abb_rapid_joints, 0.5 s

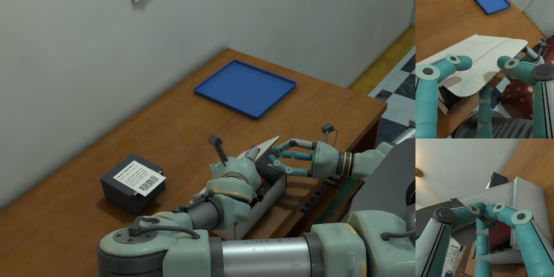R joints 30 46 -81 117 -50 -61 -50, 490 -107 110, 91 41 5, 0 13 -99, 1, tips 0 -6 145, 2 4 144, -14 4 149. L joints 101 48 -127 130 7 -25 -119, 470 53 202, 45 -75 -49, -26 -63 73, 38, tips 0 27 147, 23 -14 146, -23 -13 146. Torso joints 410. Base. Camera -29 674 963, 53 -55 -65, -77 -63 -9
T_ROB_R: MoveAbsJ [29.9,45.5,-81.3,117.5,-50.4,-60.6,-49.8], vmax, fine, tool0;
T_ROB_R: g_MoveTo 0.6;
T_ROB_R: Set_thumb [0.0,-6.0,145.3];
T_ROB_R: Set_index [2.0,4.5,144.2];
T_ROB_R: Set_middle [-13.5,3.7,148.8];
T_ROB_L: MoveAbsJ [101.4,47.8,-126.7,130.5,6.6,-25.4,-118.7], vmax, fine, tool0;
T_ROB_L: g_MoveTo 38.0;
T_ROB_L: Set_thumb [0.0,27.1,146.6];
T_ROB_L: Set_index [23.5,-13.8,146.5];
T_ROB_L: Set_middle [-23.1,-13.2,146.4];
Set_torso [409.7];
Set_base [0.0,0.0,0.0];

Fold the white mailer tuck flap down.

T_ROB_R: MoveAbsJ [30.2,45.7,-81.7,117.4,-50.1,-60.0,-50.3], vmax, fine, tool0;
T_ROB_R: g_MoveTo 8.8;
T_ROB_R: Set_thumb [0.0,8.0,136.6];
T_ROB_R: Set_index [-12.4,-7.1,132.4];
T_ROB_R: Set_middle [13.6,-7.6,130.8];
T_ROB_L: MoveAbsJ [102.3,39.3,-130.4,125.9,-3.7,-28.0,-130.1], vmax, fine, tool0;
T_ROB_L: g_MoveTo 38.5;
T_ROB_L: Set_thumb [0.0,27.4,146.8];
T_ROB_L: Set_index [22.9,-13.7,146.4];
T_ROB_L: Set_middle [-23.1,-13.2,146.5];
Set_base [0.0,-0.1,0.0];
